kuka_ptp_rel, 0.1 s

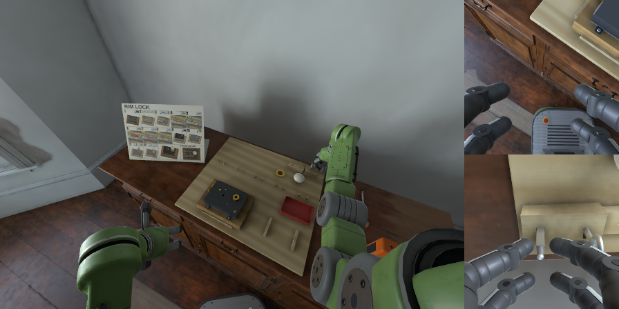R joints 31 23 44 35 145 105 61, 597 -513 1030, 21 -15 -97, 58 81 0, 13, tips 19 -14 146, 18 15 146, -18 15 146, -18 -15 147. L joints -12 -65 64 135 49 -140 153, 311 169 1151, 42 0 -91, 0 -100 0, 58, tips 18 37 147, 18 -37 147, -18 -37 147, -18 37 147. Torso joints 848. Base. Camera 111 -11 1694, 68 -8 -73, -12 -99 0

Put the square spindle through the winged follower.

R: GRIP(5.8)
R: SET_thumb({thumb_x 0.0, thumb_y 2.7, thumb_z 0.0})
R: SET_index({index_x 0.0, index_y -2.0, index_z 0.1})
R: SET_middle({middle_x 0.0, middle_y -2.0, middle_z 0.1})
R: SET_ring({ring_x 0.0, ring_y 2.7, ring_z 0.1})
L: GRIP(58.1)
